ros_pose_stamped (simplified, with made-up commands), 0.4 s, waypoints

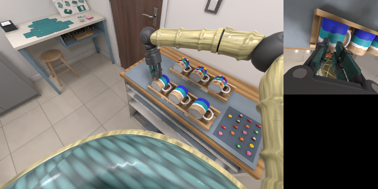R 625 235 930, -9 -36 -93, -22 -90 38, 19. Base. Camera 114 38 1438, 52 31 -80, 52 -86 0
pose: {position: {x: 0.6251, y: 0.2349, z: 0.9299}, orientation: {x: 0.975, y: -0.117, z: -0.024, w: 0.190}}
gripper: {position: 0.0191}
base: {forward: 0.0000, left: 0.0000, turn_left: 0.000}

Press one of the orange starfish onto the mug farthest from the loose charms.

pose: {position: {x: 0.6247, y: 0.2310, z: 0.9175}, orientation: {x: 0.974, y: -0.117, z: -0.024, w: 0.190}}
gripper: {position: 0.0000}
base: {forward: -0.0001, left: 0.0000, turn_left: 0.000}
